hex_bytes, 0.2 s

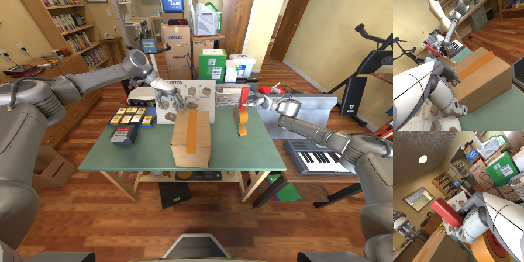R 249 407 612, -97 18 -16, -17 -7 98, 16, tips 15 31 134, 23 64 136, 6 62 134, -11 60 130. L -135 394 543, 0 100 -1, -100 0 4, 60, tips 12 -13 134, 25 -89 135, 7 -89 135, -12 -90 131. Base. Head 0 46. Camera 1466, 0 72 69, 100 0 0

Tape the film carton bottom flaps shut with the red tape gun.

8018097FA80F7FD80CFDB8008008008008008008008008008008008008098067F88008008006BD800800800800800800800800800800800800800800800800800
